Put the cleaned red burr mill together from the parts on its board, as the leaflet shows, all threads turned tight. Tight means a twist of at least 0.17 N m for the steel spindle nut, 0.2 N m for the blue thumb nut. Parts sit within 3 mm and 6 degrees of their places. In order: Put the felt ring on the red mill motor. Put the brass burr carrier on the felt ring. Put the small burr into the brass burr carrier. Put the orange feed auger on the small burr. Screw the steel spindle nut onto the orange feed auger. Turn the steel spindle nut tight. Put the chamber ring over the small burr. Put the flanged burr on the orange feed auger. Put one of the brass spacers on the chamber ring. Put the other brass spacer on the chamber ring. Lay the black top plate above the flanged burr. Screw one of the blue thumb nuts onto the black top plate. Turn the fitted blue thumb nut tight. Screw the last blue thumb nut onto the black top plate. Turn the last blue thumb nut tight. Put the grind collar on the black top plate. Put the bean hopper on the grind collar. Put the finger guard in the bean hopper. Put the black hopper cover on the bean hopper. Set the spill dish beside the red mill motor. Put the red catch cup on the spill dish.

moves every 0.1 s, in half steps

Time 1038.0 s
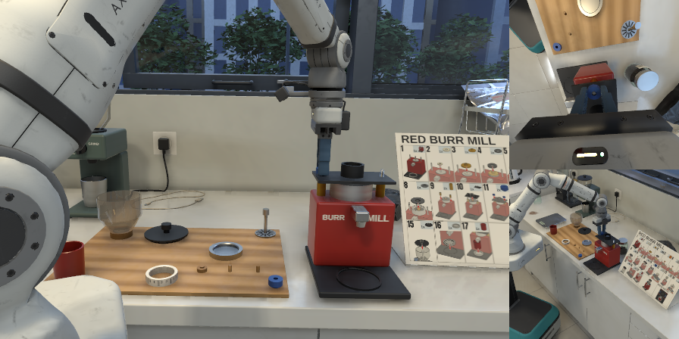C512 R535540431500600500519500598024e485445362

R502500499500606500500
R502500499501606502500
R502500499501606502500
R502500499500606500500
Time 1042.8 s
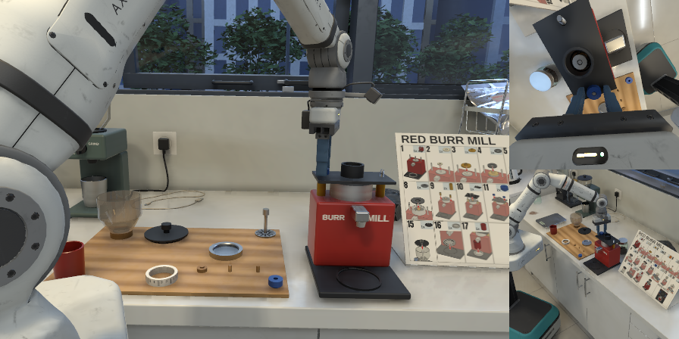C512 R535540430500600500479500402035e485445362

R500500500500394500500
R500500500499394498500
R500500500499394498500
R500500500500400500500
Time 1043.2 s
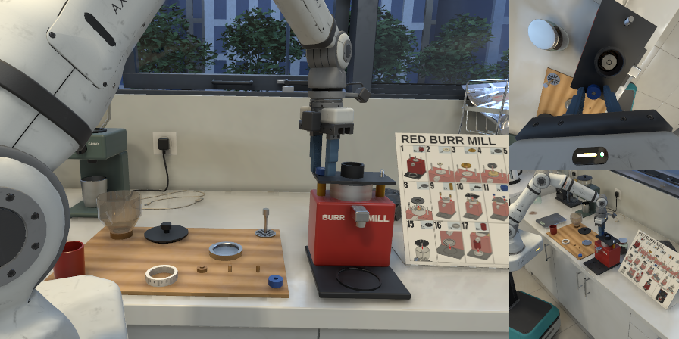C512 R535541430500600500556500417035e485445362

R500500500500438500500
R500500500500478500500
hold
hold
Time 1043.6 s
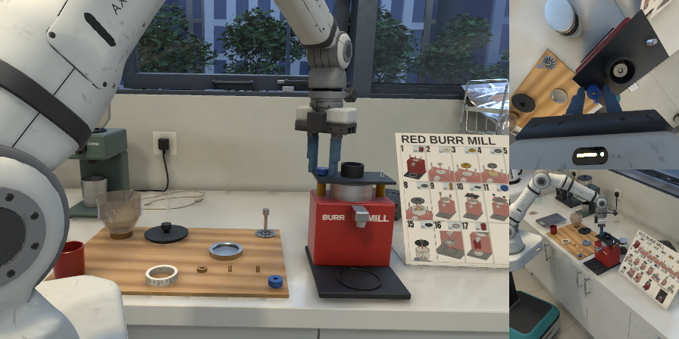C512 R535541431500600500577500436035e486445362

R500472500
R500442500500498500503
R499418498500490500500
R499410498500482500500
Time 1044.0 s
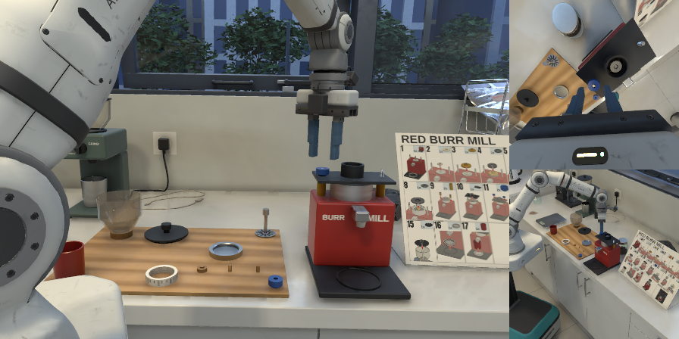C512 R535530430500600500579500438038e484442360

R499410498500474500500
R496420495500470500500
R489458486500468500500
R480500475499466498500
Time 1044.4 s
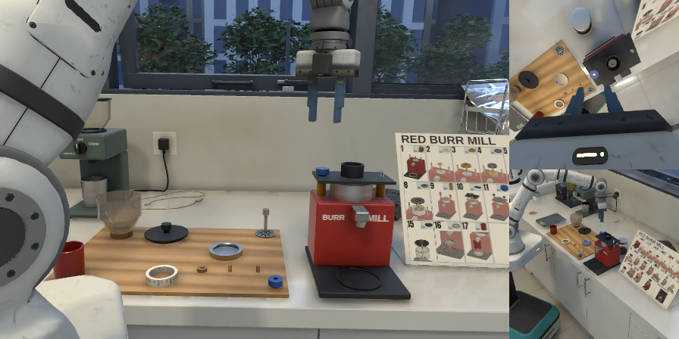C512 R534515429500600501590500456038e481439355

R470538465499466498500
R464562457500466500500
R460576453498464501500
R459578451498464501500
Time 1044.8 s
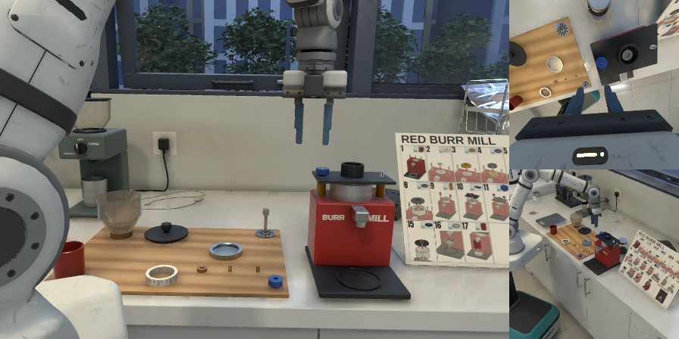C512 R527527420500600500598500482038e476435350

R459576451500464500500
R459576451500464500500
R460576453500464500500
R461576454500464500500
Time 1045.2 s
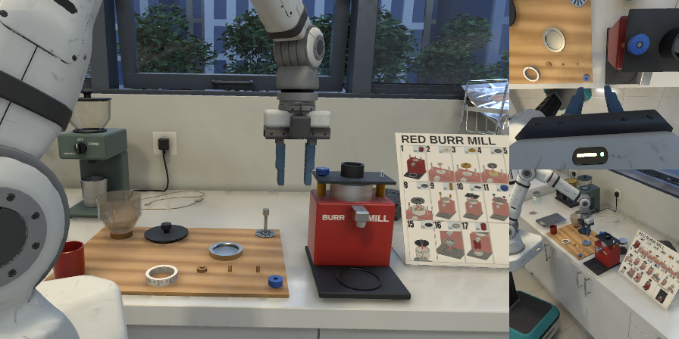C512 R518544410500600500600500509038e474433347

R464578457500462500500
R470584465500462500500
R482590481500464500500
R494592492500466500500
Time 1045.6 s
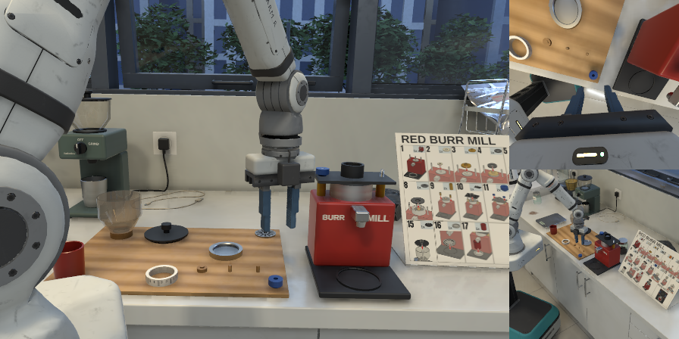C512 R511562403500600500593500537038e476435351

R499582498500470500500
R500562500499478498500
R499532498499488498500
hold
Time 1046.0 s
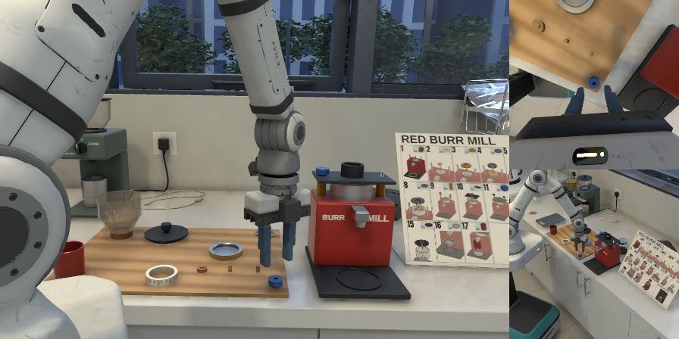C512 R511576402500600499585500552038e481441359

R502500499
hold
hold
hold
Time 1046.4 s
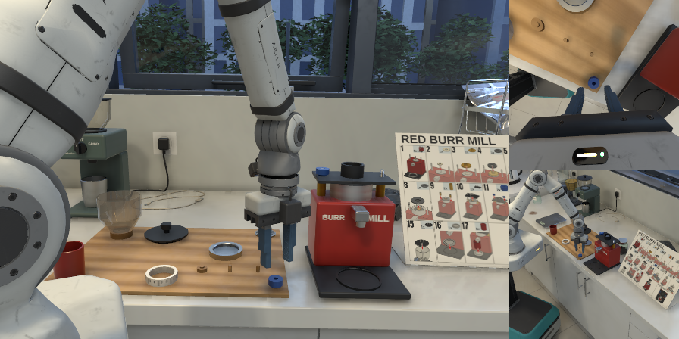C512 R511576402500600500585500552038e481441359

R498516501
R497532502
R498540501
R499538498
